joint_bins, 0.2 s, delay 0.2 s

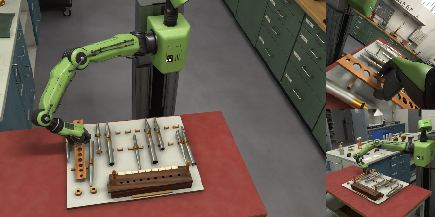R joints -56 115 53 88 47, 393 -522 950, 1 13 -99, 13 98 13, 37, tips 15 20 124, 24 72 125, 6 72 125, -10 37 63. Torso joints 654. Base. Camera 1490 -590 2167, -67 28 -68, 32 94 6

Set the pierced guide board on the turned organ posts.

127 128 128 127 126 58 128 128 128 128 128 128 128 128 128 128 128 128 134 128 128 128
